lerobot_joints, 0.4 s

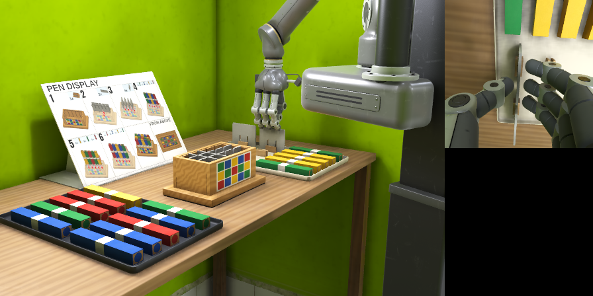R joints 34 60 29 78 -49 59 -124, 688 -191 104, 0 -1 -100, -37 93 -1, 13, tips 0 -19 176, 30 17 178, 0 17 178, -30 17 178. Torso joints 836. Base. Camera -644 863 433, 82 -53 -24, -54 -84 0
{"j1.pos": 34.5, "j2.pos": 60.1, "j3.pos": 28.7, "j4.pos": 77.5, "j5.pos": -48.8, "j6.pos": 59.0, "j7.pos": -124.3, "grip.pos": 9, "thumb_x.pos": 0.0, "thumb_y.pos": -19.3, "thumb_z.pos": 176.2, "index_x.pos": 30.3, "index_y.pos": 17.3, "index_z.pos": 178.1, "middle_x.pos": 0.0, "middle_y.pos": 17.0, "middle_z.pos": 178.1, "ring_x.pos": -30.3, "ring_y.pos": 17.0, "ring_z.pos": 178.4, "t1.pos": 836.3, "forward.pos": 0.0, "left.pos": 0.0, "turn_left.pos": 0.0}

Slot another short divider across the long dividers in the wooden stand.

{"j1.pos": 34.2, "j2.pos": 61.6, "j3.pos": 28.2, "j4.pos": 77.3, "j5.pos": -49.0, "j6.pos": 57.4, "j7.pos": -123.5, "grip.pos": 9, "thumb_x.pos": 0.0, "thumb_y.pos": -19.9, "thumb_z.pos": 176.1, "index_x.pos": 30.3, "index_y.pos": 17.3, "index_z.pos": 178.1, "middle_x.pos": 0.0, "middle_y.pos": 17.3, "middle_z.pos": 178.0, "ring_x.pos": -30.3, "ring_y.pos": 17.0, "ring_z.pos": 178.3, "t1.pos": 836.4, "forward.pos": 0.0, "left.pos": 0.0, "turn_left.pos": 0.0}
